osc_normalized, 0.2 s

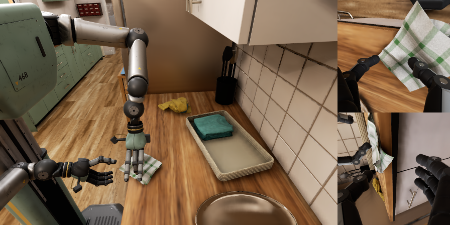R 266 -15 912, 91 23 -35, -35 -7 -94, 73, tips 0 -46 145, 23 45 147, 0 45 147, -23 45 147. L 393 -43 957, -2 -35 -94, 2 94 -35, 48, tips 0 34 145, 23 -101 130, 0 -32 147, -23 -100 131. Base. Camera 524 -529 1524, 0 84 -55, 100 -3 -4

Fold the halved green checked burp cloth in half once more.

[0.000, 0.000, 0.000, 0.000, 0.000, 0.000, -0.49, 0.000, -0.047, 0.001, 0.000, 0.042, 0.001, 0.000, 0.042, 0.001, 0.000, 0.042, 0.001, 0.076, 0.007, 0.015, 0.016, 0.012, 0.000, 0.24, 0.000, 0.000, 0.000, 0.000, 0.000, 0.000, 0.000, 0.000, 0.000, 0.000, 0.000, 0.000, 0.000, 0.000, 0.000]
